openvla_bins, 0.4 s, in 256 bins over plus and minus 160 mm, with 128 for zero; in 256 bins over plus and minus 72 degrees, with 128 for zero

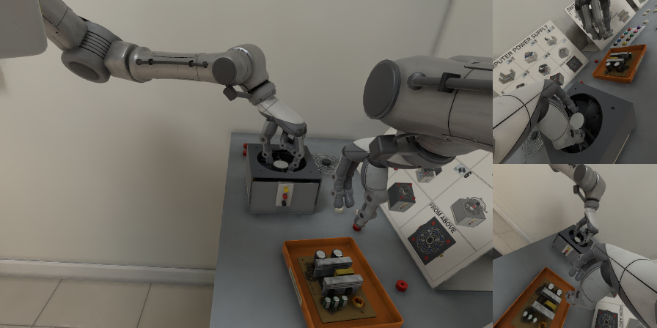R 161 68 472, -7 86 50, -21 -51 84, 28, tips 15 28 134, 26 73 135, 7 73 135, -11 44 71. L 80 -2 707, -6 89 45, -93 -21 30, 22, tips 14 -24 134, 18 -75 135, 7 -49 67, -11 -47 60. Base. Camera 438, 7 -86 -50

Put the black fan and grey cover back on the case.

128 128 128 128 128 128 70 128 128 128 128 128 128 128 128 128 128 128 128 128 129 128 128 127 128 42 134 152 135 126 106 135 128 128 128 128 128 128 128 128 128
